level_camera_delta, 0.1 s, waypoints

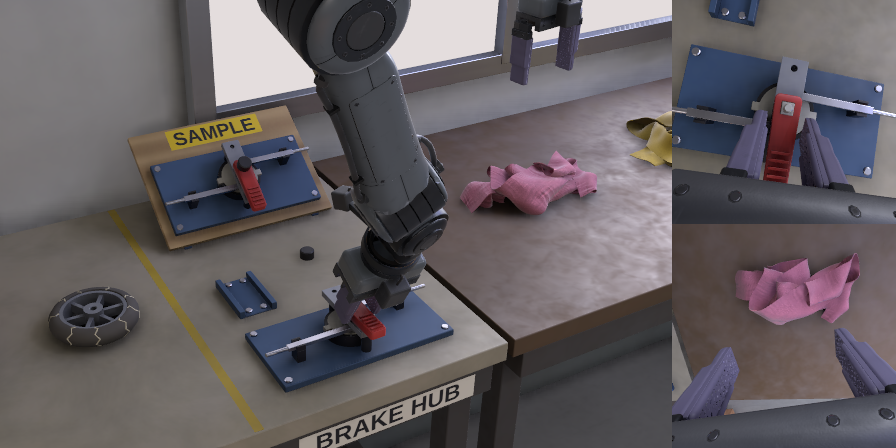R 322 522 1375, 0 100 0, 79 0 61, 94. L 31 693 979, -24 87 42, 87 0 49, 34. Base. Camera 759, 0 50 86, 100 0 0

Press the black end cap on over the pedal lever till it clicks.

R500500500 L500494502500501500500 B500500500
